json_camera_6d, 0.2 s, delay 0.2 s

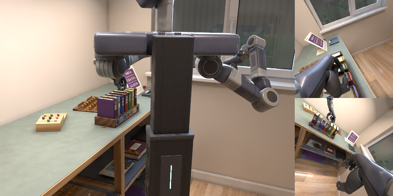R 431 -108 1488, -4 91 40, -72 -30 62, 50, tips 15 14 124, 21 79 125, 4 79 125, -13 80 122, -27 82 109. L -141 -47 1644, 30 95 13, -37 24 -90, 10, tips 18 -29 107, 18 -63 108, 6 -45 63, -10 -43 56, -22 -42 51. Base. Camera 590, 2 -96 -28
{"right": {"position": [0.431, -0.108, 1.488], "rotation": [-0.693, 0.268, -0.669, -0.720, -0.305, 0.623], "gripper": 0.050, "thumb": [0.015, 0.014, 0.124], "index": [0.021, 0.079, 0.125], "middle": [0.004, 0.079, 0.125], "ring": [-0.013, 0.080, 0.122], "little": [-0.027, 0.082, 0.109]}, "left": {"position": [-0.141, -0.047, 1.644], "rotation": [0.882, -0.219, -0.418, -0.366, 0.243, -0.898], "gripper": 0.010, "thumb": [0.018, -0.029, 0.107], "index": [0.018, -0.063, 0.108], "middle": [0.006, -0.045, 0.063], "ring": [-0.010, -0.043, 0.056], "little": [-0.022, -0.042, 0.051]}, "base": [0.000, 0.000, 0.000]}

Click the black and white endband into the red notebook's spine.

{"right": {"position": [0.431, -0.107, 1.488], "rotation": [-0.693, 0.267, -0.669, -0.720, -0.304, 0.624], "gripper": 0.050, "thumb": [0.015, 0.014, 0.124], "index": [0.021, 0.080, 0.125], "middle": [0.004, 0.079, 0.125], "ring": [-0.013, 0.080, 0.122], "little": [-0.027, 0.082, 0.109]}, "left": {"position": [-0.142, -0.043, 1.645], "rotation": [0.878, -0.218, -0.427, -0.374, 0.246, -0.894], "gripper": 0.000, "thumb": [0.018, -0.035, 0.104], "index": [0.019, -0.057, 0.105], "middle": [0.006, -0.045, 0.063], "ring": [-0.011, -0.042, 0.056], "little": [-0.022, -0.042, 0.051]}, "base": [0.000, 0.000, 0.000]}
